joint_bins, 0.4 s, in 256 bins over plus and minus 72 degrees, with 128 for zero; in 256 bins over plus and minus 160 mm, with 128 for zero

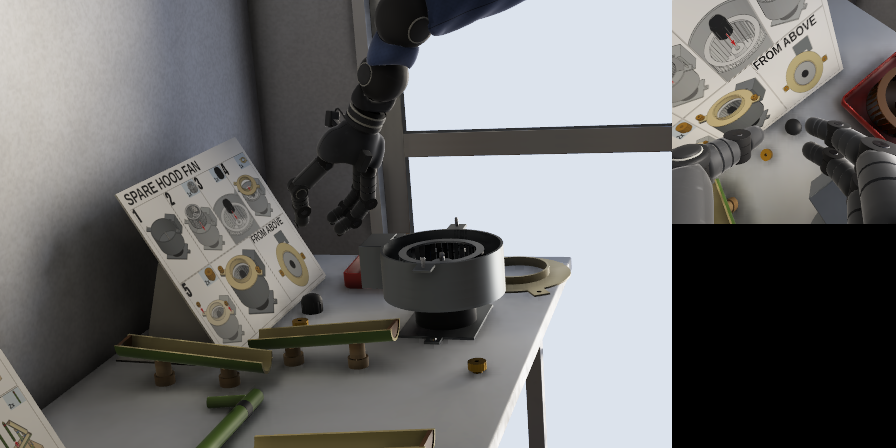R joints 125 38 -127 101 -57 -4 -85, 929 -268 965, 51 -3 -86, -48 -84 -26, 44, tips 0 -34 176, 15 33 178, -15 32 178. Torso joints 539. Base. Camera 38 1237 1412, 48 -84 -26, -87 -48 -9

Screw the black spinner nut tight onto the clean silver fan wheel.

113 108 124 85 113 175 87 74 128 128 128 128 128 128 128 128 128 128 128 128 128
